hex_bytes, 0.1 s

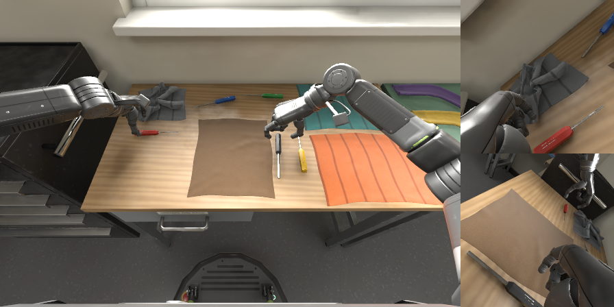R 159 499 399, 0 100 0, -100 0 1, 37, tips 16 12 114, 15 84 119, 6 44 75, -10 40 66, -21 39 60. L -290 499 454, 0 100 0, 0 0 -100, 43, tips 15 -6 122, 15 -84 119, 6 -44 74, -9 -40 66, -21 -39 60. Base. Head 0 52. Camera 1335, 0 83 56, 100 0 0

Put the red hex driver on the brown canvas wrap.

80B802806802802825C1580B84C8028027DD80880080080080080080080080080080C8038017FD8037EDB1B80E7E47E480182880A800800800800800800800800800800800800800800
